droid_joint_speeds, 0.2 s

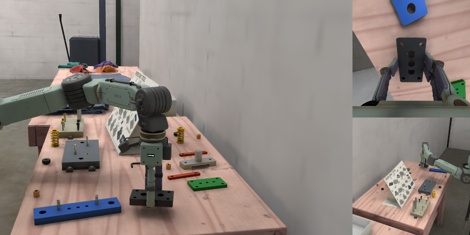R joints 8 106 92 69 -106 -94 -50, 679 -426 50, 1 0 -100, 45 89 0, 58. Torso joints 600. Base. Camera 345 -1298 497, 40 88 -25, 91 -40 4

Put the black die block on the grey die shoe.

[-0.70, 0.07, -0.30, 0.85, -0.08, -0.08, 0.52, 0.58, 0.007, 0.000, 0.000, 0.00]
